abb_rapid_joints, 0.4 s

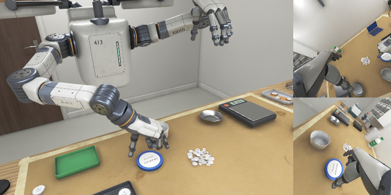R joints 75 26 -82 75 99 -57 -39, 494 0 51, 0 0 -100, 18 98 0, 69, tips 15 -10 124, 15 103 124, 6 44 74, -10 40 66, -21 39 60. L joints 116 61 -74 106 87 -97 44, 435 234 344, 0 0 -100, -100 0 0, 96, tips 15 12 123, 21 -106 124, 4 -106 125, -13 -107 122, -28 -104 102. Torso joints 623. Camera 926 -177 444, -84 35 -42, 41 91 -6
T_ROB_R: MoveAbsJ [74.7,26.3,-81.7,75.2,98.8,-57.1,-38.7], vmax, fine, tool0;
T_ROB_R: g_MoveTo 68.7;
T_ROB_R: Set_thumb [15.0,-10.1,123.7];
T_ROB_R: Set_index [14.9,103.3,124.2];
T_ROB_R: Set_middle [6.5,43.9,74.0];
T_ROB_R: Set_ring [-9.7,40.4,65.9];
T_ROB_R: Set_little [-21.3,39.3,59.9];
T_ROB_L: MoveAbsJ [116.0,61.3,-74.1,105.9,86.6,-97.4,43.8], vmax, fine, tool0;
T_ROB_L: g_MoveTo 96.0;
T_ROB_L: Set_thumb [15.0,12.0,123.1];
T_ROB_L: Set_index [21.1,-105.7,124.2];
T_ROB_L: Set_middle [4.0,-106.2,125.3];
T_ROB_L: Set_ring [-12.5,-106.9,121.5];
T_ROB_L: Set_little [-28.1,-104.4,102.2];
Set_torso [623.1];

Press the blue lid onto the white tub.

T_ROB_R: MoveAbsJ [74.1,26.2,-81.8,75.0,98.3,-56.6,-39.0], vmax, fine, tool0;
T_ROB_R: g_MoveTo 68.6;
T_ROB_R: Set_thumb [14.9,-9.6,123.4];
T_ROB_R: Set_index [14.8,103.4,124.2];
T_ROB_R: Set_middle [6.5,43.9,74.2];
T_ROB_R: Set_ring [-9.8,40.4,66.0];
T_ROB_R: Set_little [-21.4,39.7,59.4];
